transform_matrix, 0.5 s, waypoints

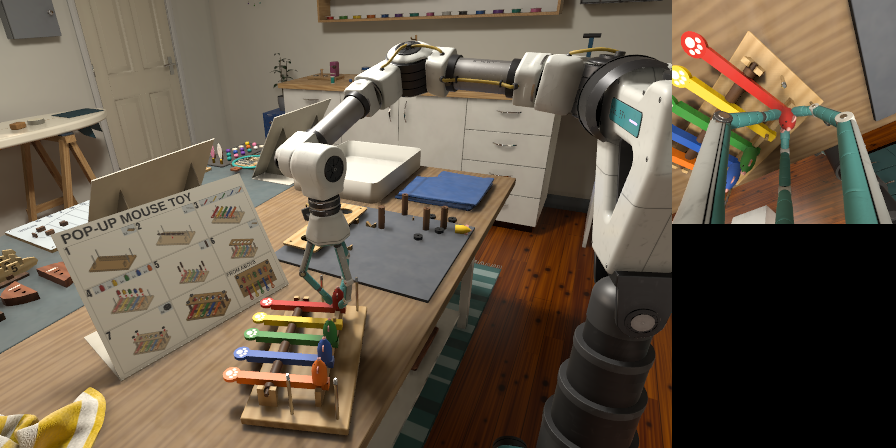R 510 -36 74, -6 -1 -100, -96 -27 6, 18, tips 0 -11 197, 16 10 199, -14 10 199. Base. Camera 313 690 612, 23 -87 -44, -97 -23 -4
matrix: 0.265 -0.963 -0.057 0.510 -0.964 -0.265 -0.005 -0.036 -0.010 0.056 -0.998 0.074; gripper: 0.018; thumb: 0.000 -0.011 0.197; index: 0.016 0.010 0.199; middle: -0.014 0.010 0.199
base: 0.000 0.000 0.000

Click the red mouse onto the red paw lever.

matrix: 0.266 -0.962 -0.059 0.509 -0.964 -0.266 -0.007 -0.037 -0.009 0.059 -0.998 0.072; gripper: 0.025; thumb: 0.000 -0.016 0.197; index: 0.018 0.012 0.199; middle: -0.017 0.011 0.199
